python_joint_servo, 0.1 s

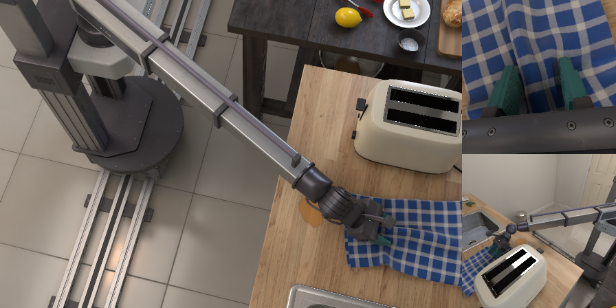R joints 30 235 235 29 -44 142, 947 -447 175, 79 -6 -61, -7 -100 1, 46. Torso joints 576. Camera 683 -901 1648, -11 36 -93, 97 23 -2
arm.servo_j([0.525, 0.235, 0.235, 0.510, -0.776, 2.470])
arm.gripper.move(0.046)
torso.move(0.576)

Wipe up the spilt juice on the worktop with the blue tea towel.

arm.servo_j([0.525, 0.236, 0.236, 0.505, -0.781, 2.475])
arm.gripper.move(0.038)
torso.move(0.577)
